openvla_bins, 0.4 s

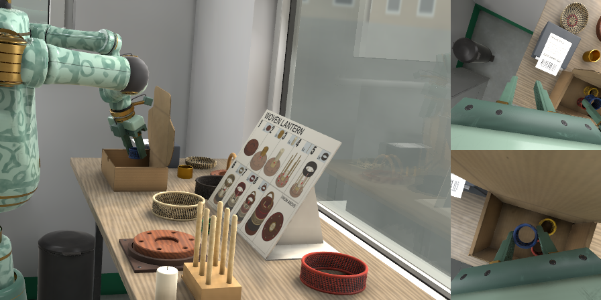R -263 6 2026, 22 85 49, 74 18 -65, 44. L -345 -145 2243, 14 93 33, 49 23 -84, 35. Base. Camera 535, 8 -97 -21

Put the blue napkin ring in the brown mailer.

137 158 155 127 127 127 79 128 128 128 128 128 128 81 128 128 128
